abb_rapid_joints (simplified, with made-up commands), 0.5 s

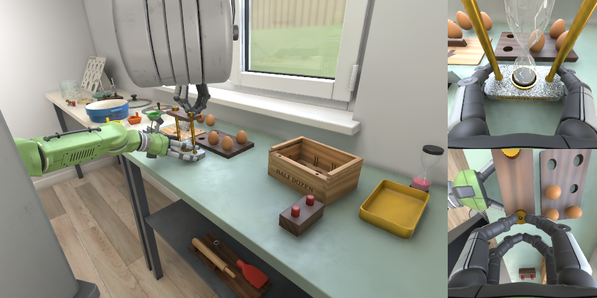R joints -22 -8 88 23 135 128 -166, 506 -26 179, 1 1 -100, 79 -61 0, 9, tips 19 -14 144, 18 12 145, -18 5 143, -18 -5 143. L joints -9 -18 12 85 61 -30 37, 532 39 30, 77 -47 -42, -52 -85 -1, 103, tips 18 64 148, 18 -55 151, -18 -73 146, -18 79 143. Torso joints 823. Base. Camera -190 -322 390, 87 25 -43, 26 -96 -4
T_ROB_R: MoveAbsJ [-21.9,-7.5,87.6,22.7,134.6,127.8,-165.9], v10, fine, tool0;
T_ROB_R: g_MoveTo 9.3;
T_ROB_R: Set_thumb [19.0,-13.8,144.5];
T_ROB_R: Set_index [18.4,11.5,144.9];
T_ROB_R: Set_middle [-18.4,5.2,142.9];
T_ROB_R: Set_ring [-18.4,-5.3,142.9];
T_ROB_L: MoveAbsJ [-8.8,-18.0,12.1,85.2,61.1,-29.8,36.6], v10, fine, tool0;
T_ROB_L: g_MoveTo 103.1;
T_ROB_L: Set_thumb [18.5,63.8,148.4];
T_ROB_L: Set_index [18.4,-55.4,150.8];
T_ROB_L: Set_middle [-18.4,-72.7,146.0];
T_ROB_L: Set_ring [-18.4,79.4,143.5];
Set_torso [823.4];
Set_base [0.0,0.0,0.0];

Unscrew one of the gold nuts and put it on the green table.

T_ROB_R: MoveAbsJ [-21.9,-7.4,87.4,22.3,134.2,127.8,-166.5], v10, fine, tool0;
T_ROB_R: g_MoveTo 37.1;
T_ROB_R: Set_thumb [18.5,-29.0,147.5];
T_ROB_R: Set_index [18.4,24.5,147.1];
T_ROB_R: Set_middle [-18.4,24.2,147.0];
T_ROB_R: Set_ring [-18.4,-24.2,147.0];
T_ROB_L: MoveAbsJ [-8.6,-18.0,12.1,85.3,61.6,-30.1,36.6], v10, fine, tool0;
T_ROB_L: g_MoveTo 88.2;
T_ROB_L: Set_thumb [18.5,63.6,148.7];
T_ROB_L: Set_index [18.4,-45.4,151.8];
T_ROB_L: Set_middle [-18.4,-54.7,151.0];
T_ROB_L: Set_ring [-18.4,53.3,151.5];
Set_base [0.0,0.1,0.0];
